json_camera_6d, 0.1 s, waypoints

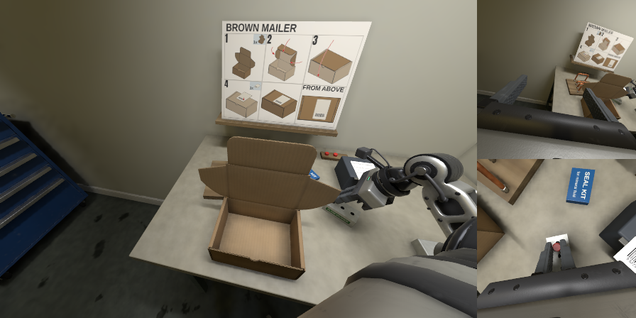R 306 115 478, -31 46 83, 71 -47 52, 15. L -375 30 107, 24 -39 89, 97 13 -20, 110. Base. Head -22 42. Camera 471, 0 -74 -67
{"right": {"position": [0.306, 0.115, 0.478], "rotation": [-0.634, -0.752, 0.180, 0.710, -0.474, 0.521], "gripper": 0.015}, "left": {"position": [-0.375, 0.030, 0.107], "rotation": [0.033, -0.910, -0.413, 0.971, 0.127, -0.202], "gripper": 0.110}, "base": [0.000, 0.000, 0.000], "head": [-0.383, 0.732]}

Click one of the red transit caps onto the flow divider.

{"right": {"position": [0.302, 0.116, 0.485], "rotation": [-0.631, -0.755, 0.180, 0.712, -0.471, 0.520], "gripper": 0.000}, "left": {"position": [-0.375, 0.030, 0.107], "rotation": [0.033, -0.910, -0.413, 0.971, 0.127, -0.202], "gripper": 0.110}, "base": [0.000, 0.000, 0.000], "head": [-0.381, 0.732]}
